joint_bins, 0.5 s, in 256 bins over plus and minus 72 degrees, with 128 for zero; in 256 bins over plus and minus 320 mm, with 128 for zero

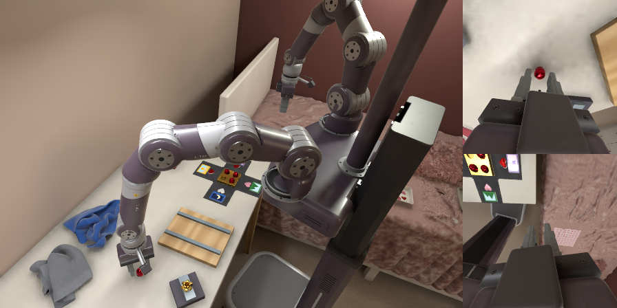R joints 24 3 39 113 0 26 -52, 321 -304 1038, -1 0 -100, 46 -89 -1, 20. L joints 47 71 11 85 -1 13 -77, 338 489 795, 0 0 -100, -51 -86 0, 35. Torso joints 812. Base. Camera -119 751 1676, 42 -65 -63, -80 -60 9

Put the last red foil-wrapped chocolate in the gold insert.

128 128 128 128 128 128 128 53 128 131 128 125 128 128 128 78 128 128 128 128
